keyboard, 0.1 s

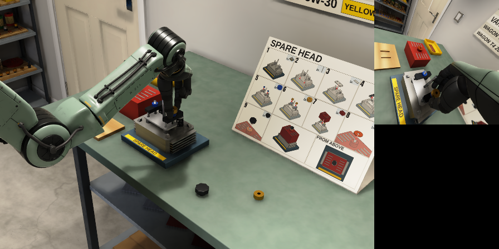R -44 646 1123, 1 100 0, 16 0 99, 26, tips 19 33 149, 31 78 150, 8 79 150, -13 48 80. Base. Camera 785, 0 53 85, 100 0 0

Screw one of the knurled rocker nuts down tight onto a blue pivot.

> q2 x4 thumb 0 -2 1 index -1 3 -1 middle 0 2 0
